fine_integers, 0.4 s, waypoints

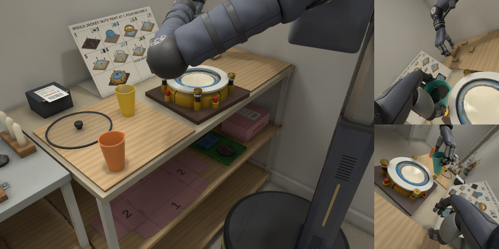R 601 -268 973, 0 0 -100, 14 99 0, 40, tips 14 19 124, 24 74 125, 6 75 125, -10 40 66, -21 39 60. L 532 -11 1010, 20 -14 -97, -66 71 -24, 47, tips 15 -16 124, 21 -77 125, 4 -77 125, -12 -74 121, -28 -104 102. Base. Camera -28 913 1396, 41 -72 -56, -87 -49 -1
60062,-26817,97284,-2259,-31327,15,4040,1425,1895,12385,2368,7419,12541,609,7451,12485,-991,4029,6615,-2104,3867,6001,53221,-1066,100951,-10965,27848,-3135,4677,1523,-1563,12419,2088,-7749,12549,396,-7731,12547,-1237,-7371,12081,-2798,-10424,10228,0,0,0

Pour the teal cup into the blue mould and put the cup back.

60016,-26834,97312,-2259,-31334,13,4099,1398,1883,12385,2364,7413,12542,605,7463,12484,-995,4035,6611,-2076,3860,6007,52919,-1322,100128,-9538,25648,-2516,3190,1599,-2879,12218,2042,-6809,12433,408,-7313,12450,-1243,-7348,12077,-2779,-10427,10226,0,1,1
